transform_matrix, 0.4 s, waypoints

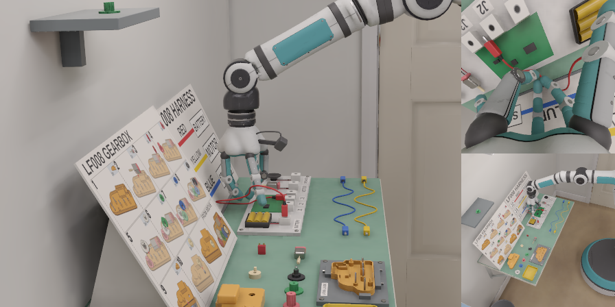R 787 -105 37, 1 3 -100, 99 -15 1, 6, tips 0 -10 146, 110 -36 132, 7 8 147, -7 9 147, -110 -36 132. Camera 1033 1455 521, -14 -96 -24, -99 15 -4
matrix: 0.149 0.989 0.011 0.787 0.988 -0.149 0.030 -0.105 0.031 0.007 -0.999 0.037; gripper: 0.006; thumb: 0.000 -0.010 0.146; index: 0.110 -0.036 0.132; middle: 0.007 0.008 0.147; ring: -0.007 0.009 0.147; little: -0.110 -0.036 0.132

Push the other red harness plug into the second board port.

matrix: 0.149 0.989 0.010 0.785 0.988 -0.149 0.030 -0.106 0.031 0.006 -1.000 0.039; gripper: 0.011; thumb: 0.000 -0.015 0.147; index: 0.114 -0.037 0.128; middle: 0.008 0.012 0.147; ring: -0.009 0.012 0.147; little: -0.113 -0.037 0.129
